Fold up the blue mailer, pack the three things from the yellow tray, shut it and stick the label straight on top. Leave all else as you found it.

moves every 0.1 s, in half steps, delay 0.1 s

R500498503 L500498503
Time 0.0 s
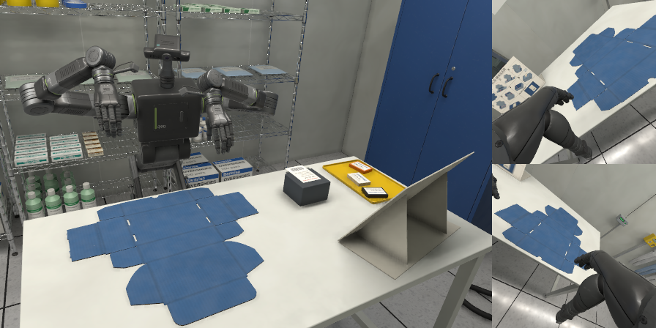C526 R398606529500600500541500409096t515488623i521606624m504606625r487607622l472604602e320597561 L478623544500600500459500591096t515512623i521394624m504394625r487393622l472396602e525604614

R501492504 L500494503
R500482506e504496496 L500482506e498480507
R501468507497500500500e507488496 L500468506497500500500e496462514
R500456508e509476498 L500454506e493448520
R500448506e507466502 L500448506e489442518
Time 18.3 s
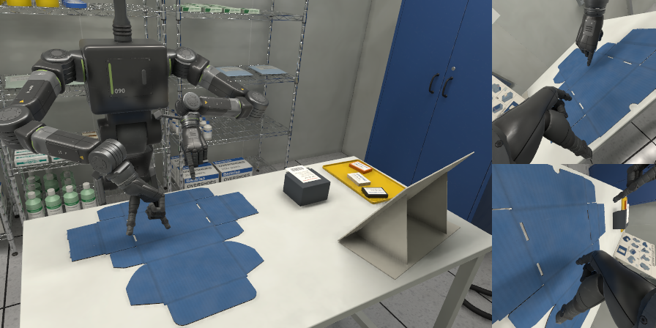C526 R443648451521580444569529567072t515488623i515606624m506544574r490540566l479539560e346594486 L460637520502600493468507595072t515512623i515395624m506456575r490460566l479461560e513603596

R515506538551542502500e532522511
R512504535544536504500e526520511
R510502532539532505500e522518510
R510502532537528505500e522516510
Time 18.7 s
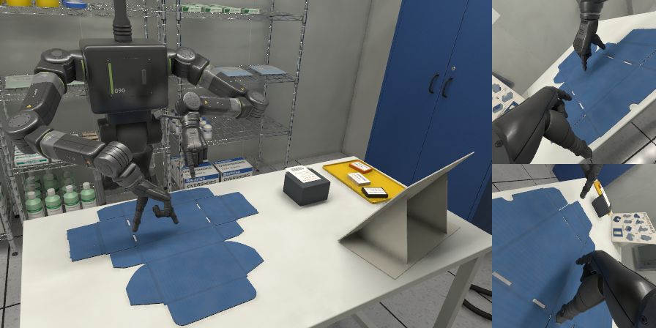C526 R446650460506596474587507549072t515488623i515606624m506544574r490540566l479539560e352598488 L460637520502600493468507595072t515512623i515395624m506456575r490460566l479461560e512603597

R509500527531524504500e518514508
R507498523527518503500
R503500519521514502500
R502498514515510502500
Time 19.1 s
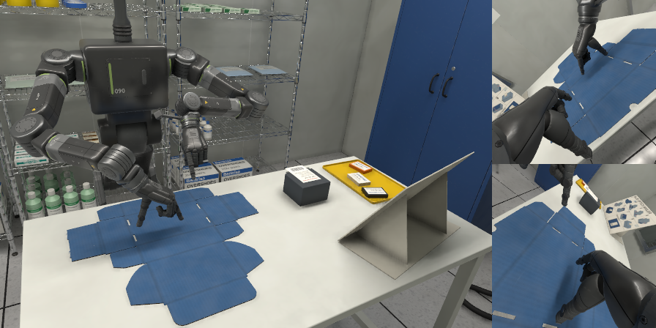C526 R447651466501600495593501536072t515488623i515606624m506544574r490540566l479539560e356601490 L460637520502600493468507595072t515512623i515395624m506456575r490460566l479461560e513603597

R501498510507506502500
R500498506503502500500
R499498501
hold
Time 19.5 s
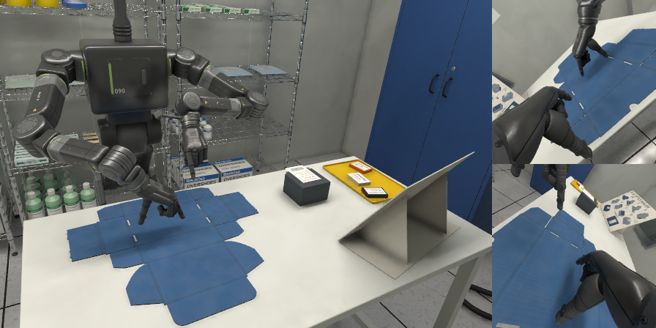C526 R448651468500600500595500532072t515488623i515606624m506544574r490540566l479539560e356602490 L460637520502600493468507595072t515512623i515395624m506456575r490460566l479461560e513603597

R499498501500500500500
hold
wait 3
R497496500 L457492485t500495502i500511502
R497498500 L415492469t500490501i500516500
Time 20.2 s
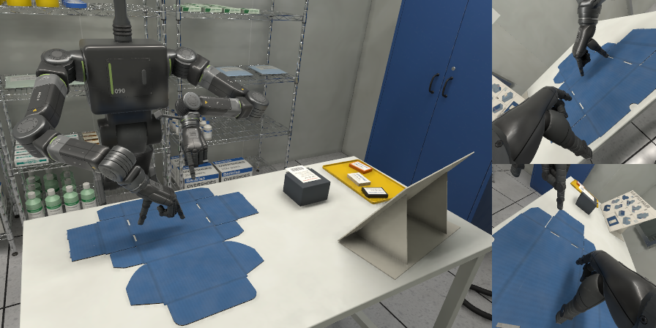C526 R448651468500600500595500532072t515488623i515606624m506544574r490540566l479539560e356602490 L460637520502600493468507595072t515512623i515395624m506456575r490460566l479461560e513603597

R497522500 L386506458t500490501i500515496
R496546501 L389528461t500489500i500512489e423538403
R497548503 L404556468t500490495i501511484e427540431
R497528503 L423572475t500488488i500504492e438540459
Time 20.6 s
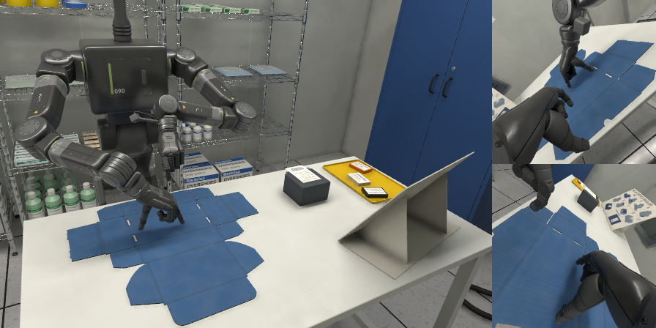C526 R447657467500600500595500532072t515488623i515606624m506544574r490540566l479539560e357604491 L440640512502600494468507595047t515498624i515417617m506456575r490460566l479461560e501609579

R500514503 L444574483500500500500t501488483i501503493e451540479
R500516503 L462562488t501490493i501504497e464532490
R499520501 L479538495t500489502i502513494m500500497r500500498l500499498e480518496
R499524501t500502501 L492514497t500500499i499500500m500501500r500499500l500500499
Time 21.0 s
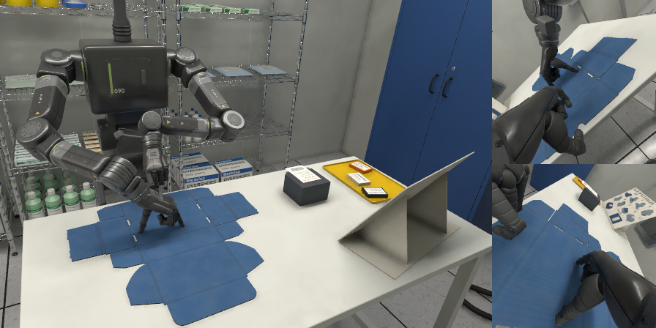C526 R448658468501600500595499532074t515486622i515605624m506544574r490540566l479539560e358605492 L430654509503600494468507595029t516483611i516424607m506456574r490460566l479461560e491617573

R497526503t500503501 Lt499502495i499496501r500500501
R496526501 Lm500500501r500500501l501500501
Rt500505502 Lt500502497
hold
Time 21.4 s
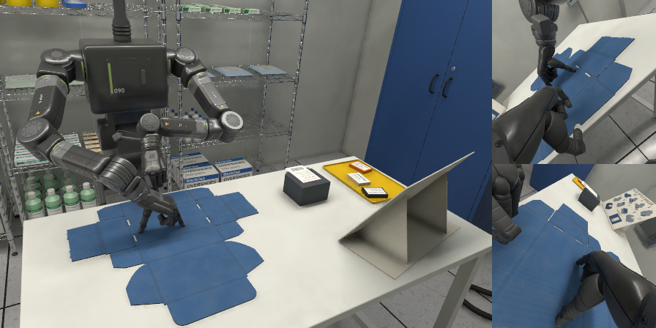C526 R448658468501600500595499532074t515485622i515605624m506544574r490540566l479539560e358605492 L429654509503600494468507595029t516483608i516423608m506457574r490460566l478461559e490617573

Rt500506502i500501500
hold
Rt500507502
Ri500502499 L504500496
hold
Rt500508502
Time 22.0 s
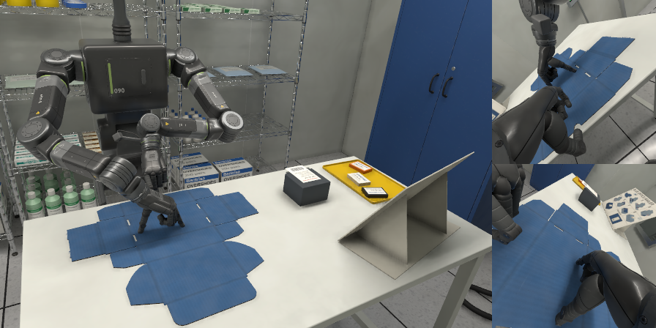C526 R448658468501600499595499532074t515485622i515605624m506544574r490540566l479539560e358605492 L429654509502600493468507595030t516484607i516422608m506456574r490460566l479461560e490617573

hold
Rt500509503
hold
Rt501510503
Ri500503499
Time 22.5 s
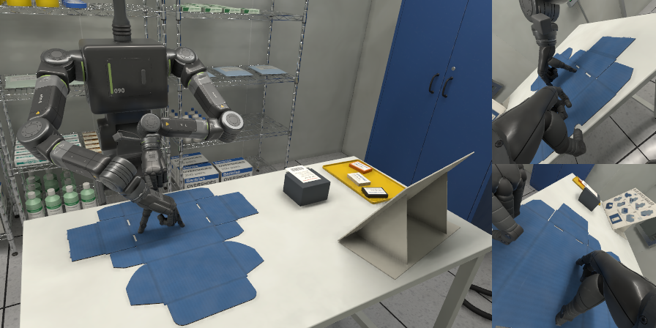C526 R448658468501600499595499532073t515486622i515605624m506544574r490540566l479539560e358605492 L429654509502600493468507595030t516484607i516422608m506456574r490460566l479461560e490617573

L500506497
R499526501t500510503 L499516493
Rt500510503 L496526490
L498530489500498500500
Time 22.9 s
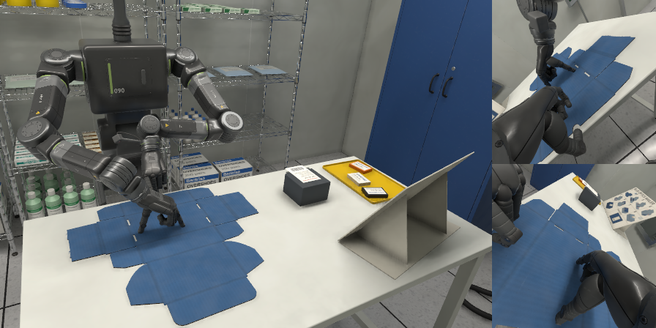C526 R448658467500600499595500532074t515486623i515606623m506544574r490540566l479539560e358605492 L429656508502600493468507595030t516484607i516422608m506456574r490460566l479461560e489618573

R499528501t500511503 L498530489
L502526490
R498528504i500501500 L503518492
R497528508 L506510492
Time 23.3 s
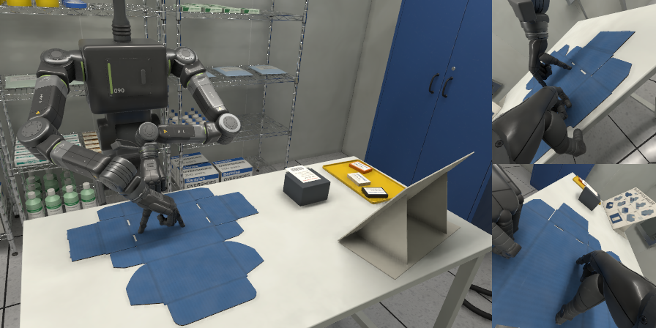C526 R448659467500600499595500532073t515487623i515607623m506544574r490540566l479539560e358605492 L428662506503600493467507594030t516484607i516422608m506456574r490460566l479461560e488620573

R494528511t500511503 L509504489
R494528514 L510504488
R492528515t503511503i502500500 L509504486
R489528518i502499501 L509504486
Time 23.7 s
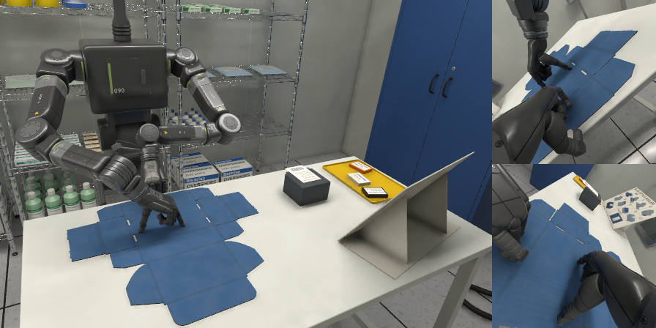C526 R447659468500600499595500532073t512487623i513607623m506544574r490540566l479539560e357605492 L429662505502600494467507594030t516484607i516422608m506456574r490460566l479461560e488620573

R491528519t506511503i503499501 L510504488
Rt509511504i504498502 L510504488t499499500
Rt512511504i505496502 L510504488
R494526511t514511504i506496502 L510504488
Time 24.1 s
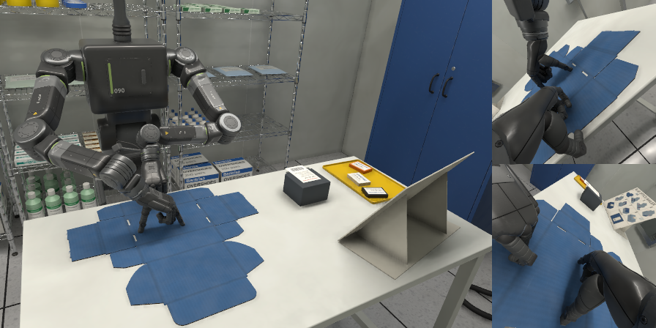C526 R446659470500600498595501532073t507488622i512609622m506544574r490540566l479539560e355606492 L430662503502600494468506594032t517486608i516422608m506456574r490460566l479461560e488619573

Rt515510504i506495503 Lt499496499
Rt517510504i506494503
Rt519510504 Lt498495498
Rt520510504i505493503 Lt498494498
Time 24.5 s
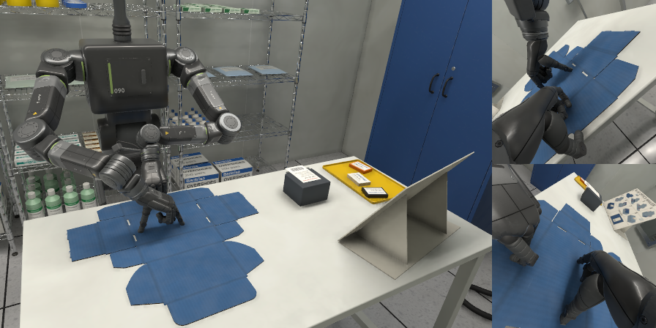C526 R446659469501600498595500532072t508489623i515608623m506544574r490540566l479539560e355606492 L430662503502600494468506594033t517487608i516422608m506456574r490460566l479461560e488619573

Rt520509503
Rt521509503i504492503 Lt498493498
Rt521509503 L510500491
Rt521509503i504492503 L512496489t498493498
R494528511t522509503 L512490486t498493497
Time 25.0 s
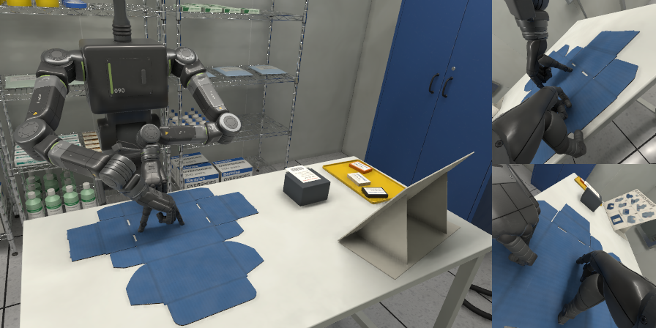C526 R447658469501600498595500533072t512488623i516607623m506544574r490540566l479539560e355606492 L430662503502600494468506594032t517486608i516422608m506456574r490460566l479461560e488619573

L512482486t497492497e507486493
Ri503492503 L512474484t497492496e508482490
Ri503492503 L514470482t497491495e509482489
Rt518510502i503492503 L515470478t496491494
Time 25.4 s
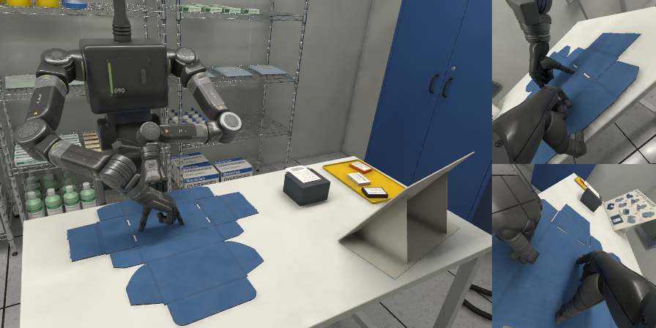C526 R447658469501600498594500533072t516488623i516607623m506544574r490540566l479539560e356606492 L430660503502600494468506594032t517486609i516422608m506456574r490460566l479461560e488618572

Rt517510502i502492503 L517470477t496490494
L518470473t496490493
Rt511510502 L508478485t500502500
Rt509510502 L506478489t502507503
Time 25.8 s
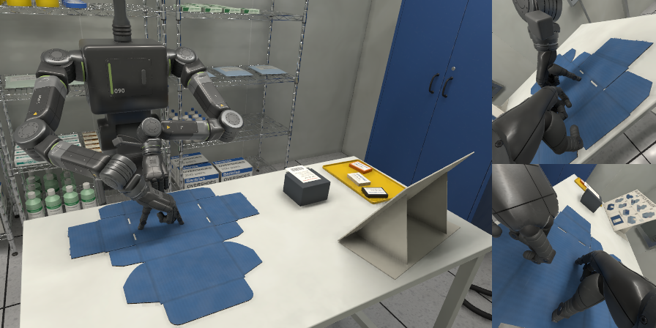C526 R447658470501600499594500533072t523487623i518605624m506544574r490540566l479539560e355606492 L432654499503600493467507594022t514476603i516422608m506456574r490460566l479461560e489615570

Rt507510502i499494501 L508478490
Rt506510503i499494502 L506484492
Rt505510503
Rt504510503i499494502
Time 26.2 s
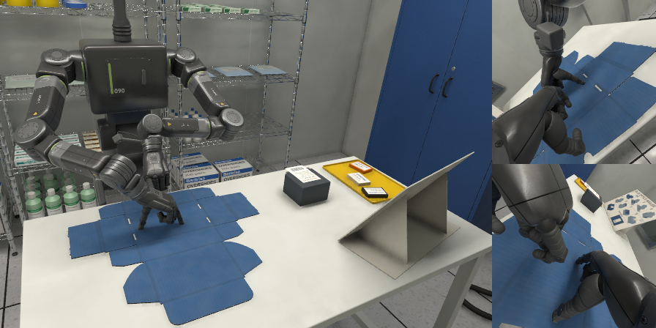C526 R447658470501600499594500533072t522487623i517605624m506544574r490540566l479539560e355606492 L433651497503600494467507594029t515483607i516422608m506456574r490460566l479461560e490614568

Rt503510503
Rt503510503
Rt502510503i499495502
Rt501510502
L500500500
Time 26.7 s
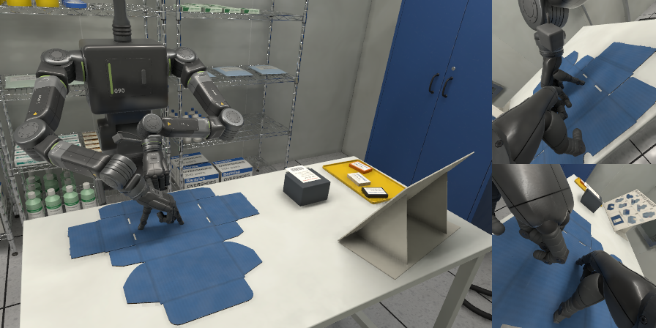C526 R447658470501600499594500533072t519487623i515604624m506544574r490540566l479539560e355606492 L433651497503600493467507594029t515483607i516422608m506456574r490460566l479461560e489613568

Rt501511502 L499502501
Rt500511503i500496501
L500500500
Rt499512503
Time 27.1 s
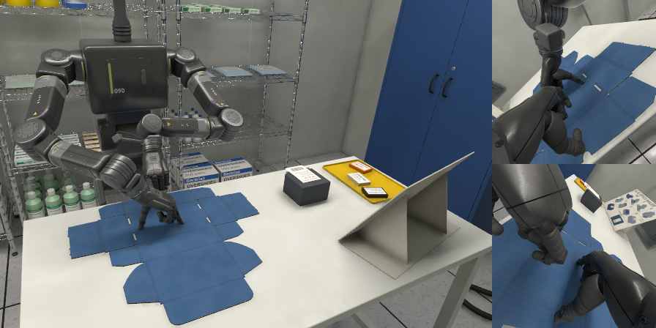C526 R447658471501600499595500532072t518487623i515604624m506544574r490540566l479539560e355606492 L433651498503600493467507594029t515483607i516422608m506456574r490460566l479461560e489614569

Rt499512503i501497501
Rt499512503i501498501
Rt498512504
Ri501498501
Rt498512503
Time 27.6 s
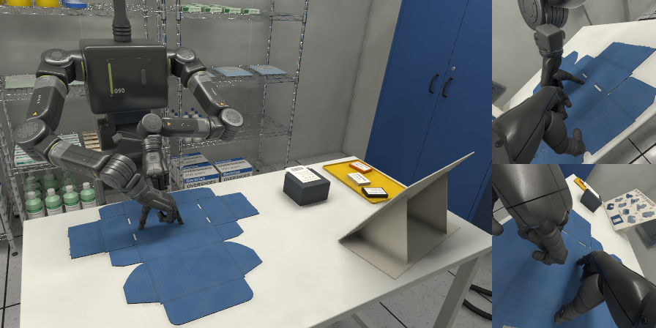C526 R447658471501600499595500532072t517487623i515605624m506544574r490540566l479539560e355606492 L433651498503600493467507594029t515483607i516422608m506456574r490460566l479461560e489614568

L500500503
R496528501t497511503 L493498520
R497528500i502497501 L485498540
R499528501 L479508557e502514517
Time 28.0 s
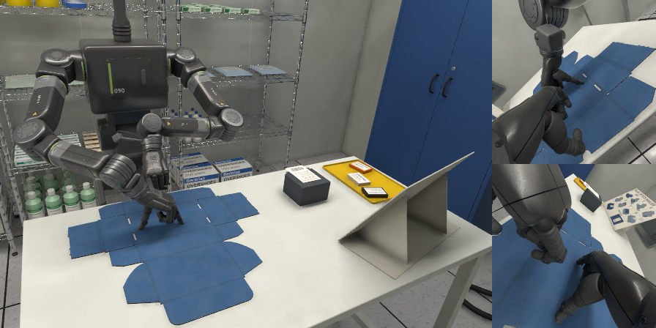C526 R446658471501600499595500532071t517488623i515605624m506544574r490540566l479539560e355606492 L433650499503600493467507594029t515483607i516422608m506456574r490460566l479461560e489614569

R499528501t494512503 L479522557e502518520
Rt495512503i501499501 L487534536501502501500
Rt495512502 L497538508500504500500
L505540493500504500500
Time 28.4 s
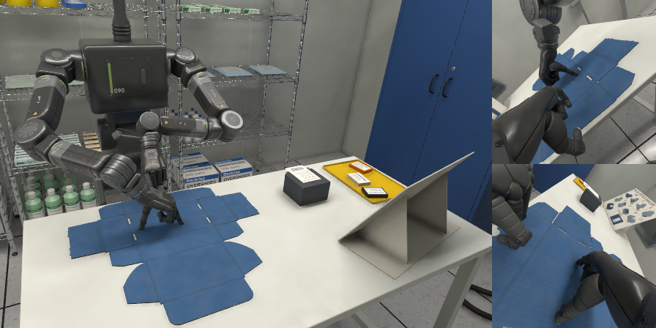C526 R447658471501600499595499531072t516487623i515604624m506544574r490540566l479539560e355606492 L428654509502600493468507594029t515483607i516422608m506456574r490460566l479461560e490617572

Ri501499501 L505538490500504500500
Rt495513503 L506532489501504501500
L506524489
R497528506 L506514489
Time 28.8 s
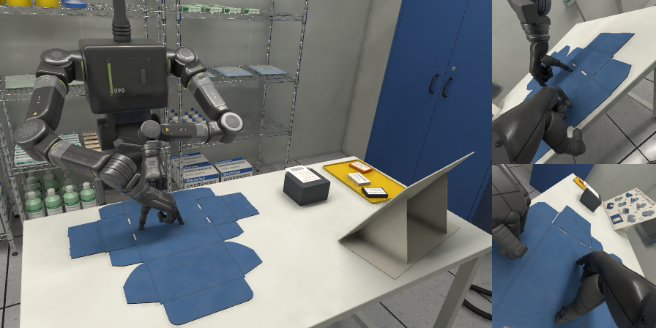C526 R447658471500600499595500531073t516487623i515605624m506544574r490540566l479539560e355606492 L429661508502600493470507595029t515483607i516422608m506456574r490460566l479461560e490619575

R492528510 L506504489
R492528512t495513503 L509502486
R491528514 L511502485t501501500
R491528517t498513503i504500501 L511502485
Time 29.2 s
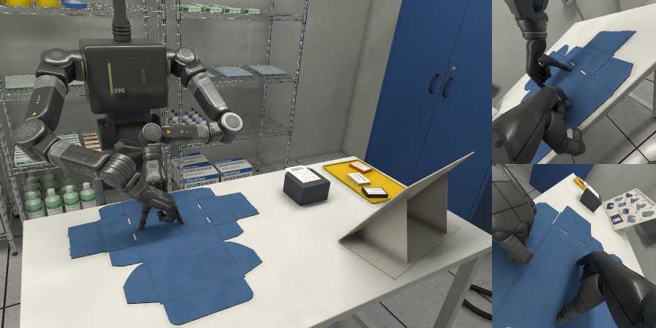C526 R446658471501600499595500531072t513487623i513605624m506544574r490540566l479539560e354606492 L429662507502600494471507595029t515483607i516422608m506456574r490460566l479461560e490619575

R489528518i505500501 L509502486
Rt502512503i506499501 L509504483
Rt506512504i506497502 L511504482t500499500
Rt509511504i506497502
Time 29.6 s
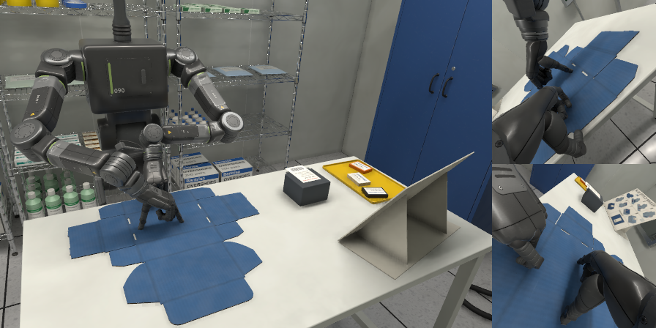C526 R445659473500600498595500531071t506489622i513607623m506544574r490540566l479539560e352607492 L431662504501600494471506596032t516486607i516422608m506456574r490460566l479461560e490619574

Rt510511504i506496502 Lt499496499
Rt511510503i506496502
Rt513510503 Lt499494498
Rt514510503i505495502
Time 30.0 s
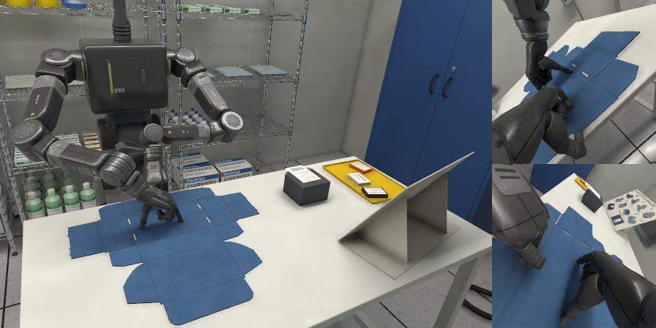C526 R445659473501600498595500531071t508489623i515608623m506544574r490540566l479539560e352607492 L431662504501600494471506596034t517488608i516422608m506456574r490460566l479461560e490618574

Rt515510503 Lt499493498
Rt516510503i504494502 Lt499493498
Rt517510503i504494503 Lt499492498
Rt518510503i504493503
Rt519510503 Lt498492497
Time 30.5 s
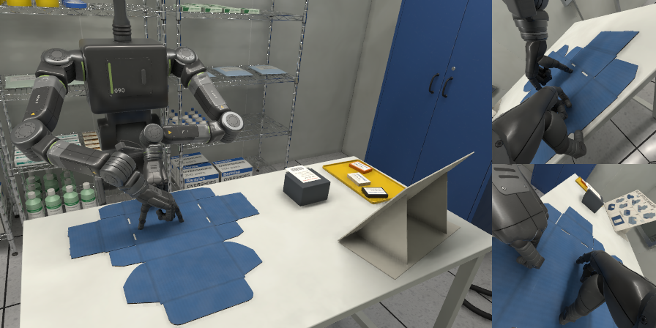C526 R446658473501600498595500532072t509488622i516608623m506544574r490540566l479539560e353607492 L431662504501600494471506596032t516487608i516422608m506456574r490460566l479461560e490619574

Rt520510503 L511500485t498491497e503492494
Rt519509502i503493502 L509494483
L512486481
Rt518508502 L512480481t498491496
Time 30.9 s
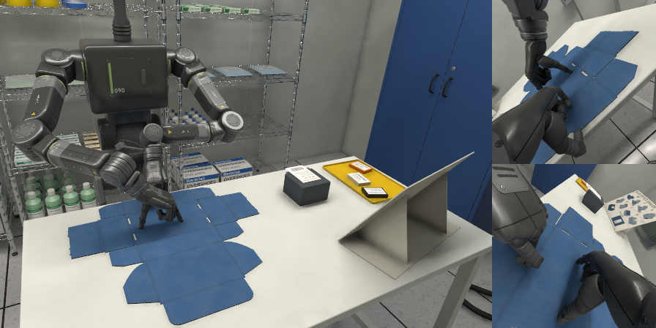C526 R446658473501600498595500532072t513488623i516606624m506544574r490540566l479539560e353607492 L431662505501600495472505596032t516486608i516422608m506456574r490460566l479461560e490618574

Rt517508502i503493503 L514474479
L512472478t498491495
Rt515508501 L514470477t498490494
Ri502494502 L513470475
